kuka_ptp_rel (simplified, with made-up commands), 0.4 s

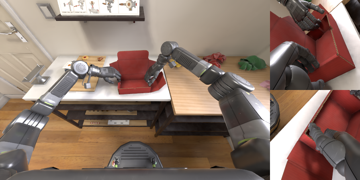R joints 78 27 -71 69 90 -87 -54, 531 -147 59, -5 -32 -95, -9 95 -31, 0, tips 64 95 79, 23 80 105, 5 84 111, -14 79 106, -31 68 91. L joints 47 40 -39 96 85 -62 -48, 519 128 72, 23 -21 -95, -20 95 -26, 25, tips 15 -27 124, 21 -68 125, 4 -66 124, -13 -67 122, -28 -69 109. Torso joints 256. Base. Camera 100 0 537, 60 0 -80, -1 -100 0

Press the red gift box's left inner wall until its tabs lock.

R: PTP_REL {A1 0.05, A2 -0.05, A3 0.01, A4 -0.12, A5 0.02, A6 -0.04, A7 -0.06}
L: PTP_REL {A1 -0.16, A2 -0.07, A3 -0.03, A4 -0.27, A5 0.02, A6 0.15, A7 -0.35}
L: GRIP(23.5)
L: SET_index({index_x 0.8, index_y 2.3, index_z 0.2})
L: SET_middle({middle_x 1.0, middle_y -0.5, middle_z 0.6})
